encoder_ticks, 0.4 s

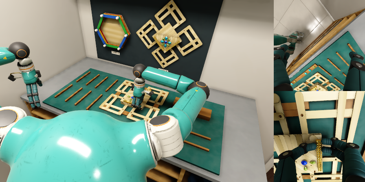R joints 93 60 -61 107 85 -94 -90, 492 -163 843, 0 -1 -100, -92 40 0, 10, tips 0 -15 129, 12 12 131, -12 12 130. L joints 121 105 -82 124 -70 91 66, 392 338 981, 1 0 -100, 94 33 1, 126, tips 0 88 138, 12 -86 139, -12 -87 139. Torso joints 397. Base. Camera -246 -155 1507, 80 1 -60, 2 -100 2
3101,2732,1355,3261,3016,978,1024,10,0,-15,129,12,12,131,-12,12,130,3430,3240,1118,3463,1248,3086,2798,126,0,88,138,12,-86,139,-12,-87,139,397,0,0,2048

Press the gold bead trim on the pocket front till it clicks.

3101,2732,1355,3260,3016,978,1024,23,0,-20,129,12,20,131,-12,20,130,3430,3240,1118,3463,1248,3086,2798,126,0,88,138,12,-86,139,-12,-87,139,397,0,0,2048
